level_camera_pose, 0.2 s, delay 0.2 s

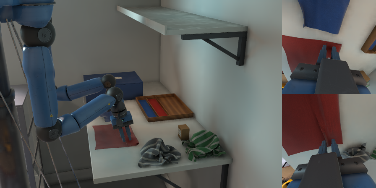R -76 676 1221, 20 98 5, 95 -20 22, 19. L -124 677 1420, 20 98 4, 95 -20 22, 19. Base. Camera 709, 0 35 94, 100 1 0
R481669555520598505595480522019 L469669605520598504595480522019 B500500500

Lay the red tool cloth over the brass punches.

R479666555517598504596482522028 L467666605517598504596482522028
